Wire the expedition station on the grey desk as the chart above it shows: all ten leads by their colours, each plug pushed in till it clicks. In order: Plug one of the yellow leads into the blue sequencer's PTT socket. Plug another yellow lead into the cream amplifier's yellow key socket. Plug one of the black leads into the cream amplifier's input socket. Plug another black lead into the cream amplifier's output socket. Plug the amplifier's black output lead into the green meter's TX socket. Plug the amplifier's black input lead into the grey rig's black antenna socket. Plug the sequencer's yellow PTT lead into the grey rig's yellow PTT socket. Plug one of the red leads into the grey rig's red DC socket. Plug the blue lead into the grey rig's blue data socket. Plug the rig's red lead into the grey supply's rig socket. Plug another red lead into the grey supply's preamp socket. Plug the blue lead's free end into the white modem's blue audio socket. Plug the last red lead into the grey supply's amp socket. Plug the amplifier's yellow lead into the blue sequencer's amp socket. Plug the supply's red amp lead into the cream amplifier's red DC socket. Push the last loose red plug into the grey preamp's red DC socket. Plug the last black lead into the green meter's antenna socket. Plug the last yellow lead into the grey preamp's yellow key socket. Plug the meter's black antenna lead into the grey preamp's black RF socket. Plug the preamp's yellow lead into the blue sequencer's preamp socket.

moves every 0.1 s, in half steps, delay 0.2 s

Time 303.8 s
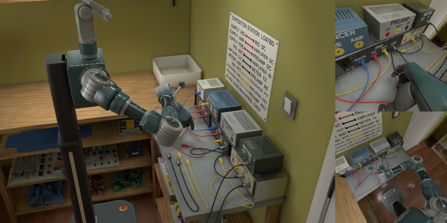C530 R521727609511591539572520433051t517503624i515593626m506544574r490540566l478539560e498683530

R533514393488446499500e434440383
R542518402488448499500t499500500
R558522415490452498500
R573526428490456498500
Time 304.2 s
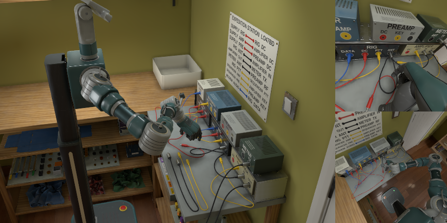C530 R527730584497595532593515466052t516502625i515593626m506544574r490540566l478539560e486670501

R582532443492460497500
R583536456493466499500
R568536470495476498500
R549534482497484497500
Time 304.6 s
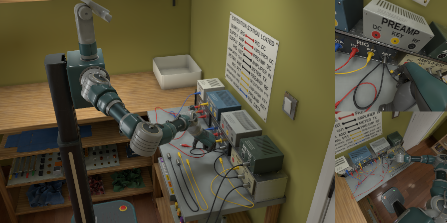C530 R543737569489597523599512497052t515502625i515593626m506544574r490540566l478539560e479664492

R525526493e515502515
R509516500499498498500e508500507
R502508504
hold
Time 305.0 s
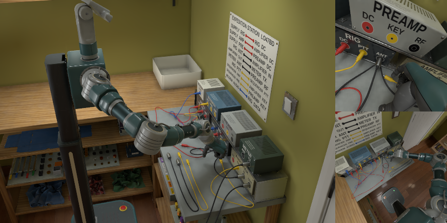C530 R553743565487597520599512507052t515502625i515593626m506544574r490540566l478539560e482665495

R496498502500500500500
R496498502
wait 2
R503504501
R509512500500498500500
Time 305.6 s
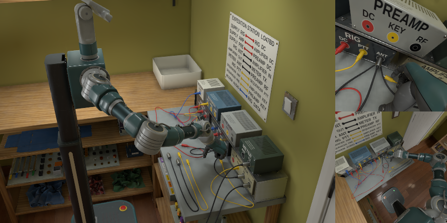C530 R553744565487597520599512507052t515502625i515593626m506544574r490540566l478539560e482666496

R507518501
R505520502
R501518502
R496514502
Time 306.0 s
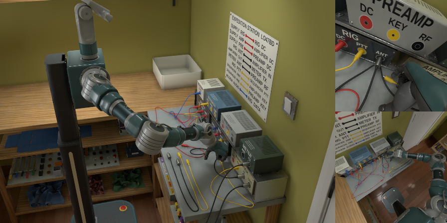C530 R555747565487597520599512508052t515502625i515593626m506544574r490540566l478539560e483667497

R491508500
R485502500
R480502500
R480502500i499498500
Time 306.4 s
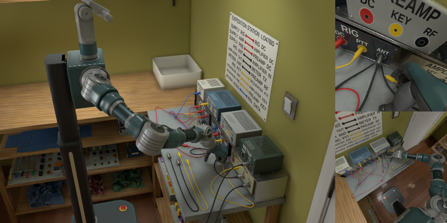C530 R554750565487597520599512508052t515502625i515594625m506544574r490540566l478539560e483668498

R482500499i499497500
R482500499t500501500
R489498500500500500500t500503500i501495501
R496498502502500499500t500514500i501485501m500500497r500500498l501501498
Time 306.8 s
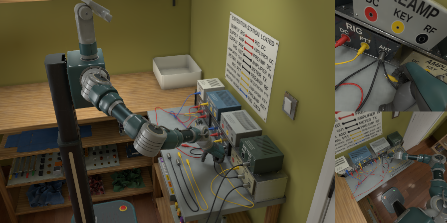C530 R551750565487597520599511508052t515502625i515593625m506544574r490540566l478539560e482668496

R502498504504500498500t501528498i502472499r500500497l501500497
R503498503504500498500t501531496i502469496m500500497r500500497l501500497
R503498503503500497500t502530493i502472493m500500497r500500497l501500497
R501498502503500497500t502516495i502485495m500500497r500500497
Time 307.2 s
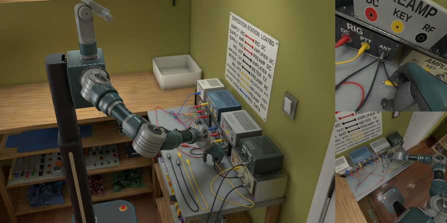C530 R551750565488597522599510508022t516521624i516572626m506544572r490540564l479539558e481668495

R501500502503502497500t499471499i498527495m500500504r500500504l500500503
R503502503505502498500t499470501i498530502
R503504503t498477503i498522503m500500503r500501503l500500502
R503502503503500497500t499497500i499502501m500500498r500501498l500500499
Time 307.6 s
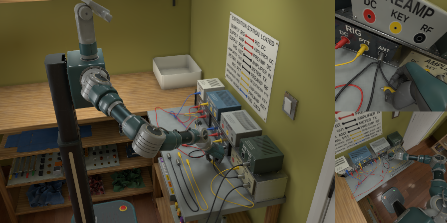C530 R552750565490597524599508508016t516526622i517569620m506543572r490540564l479539557e480669495

R503500501503500497500t499496496i499500491m500500501r499500500l500500501
R504500498503502497500t501502487i501495485r500500501
R504498498503502497500t501503485i501496487
R502498499503500497500t501508489i501493494r500500501
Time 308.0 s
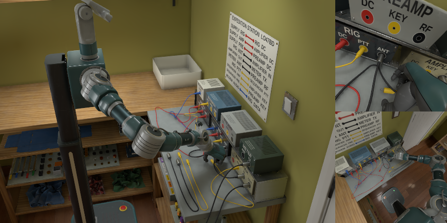C530 R553750565492596527600506508034t515512620i515579617m506543573r490540565l479539559e480669495

R502496499504500498500t500503495i500498498
R502496499504502498500t500504499i501495500
R502496499505502496500t500504500
R502498499i501495500
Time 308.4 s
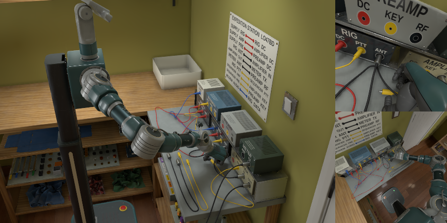C530 R554750565494595530600504507025t516518607i516573608m506544575r490540566l479539560e480670495

R504498498503500497500t500503500i500496500
R504498498503500497500t501505499i500495500
R501498497504502498500t500502499i500498499m500500499
R500500496504502498500t501508497i502492496m500500498r500500498l500500498
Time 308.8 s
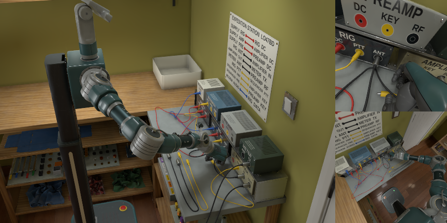C530 R556750564496595532600501507018t516523607i517568608m506544575r490540566l479539560e479670494

R499500498t500502500i500499500m499500500r500500499l500500499
Rt501503501m500500501r500500501
Rt500504500i500496500m500500499r500500499
Rt500500501i499501501m500500501r500500501l500500501
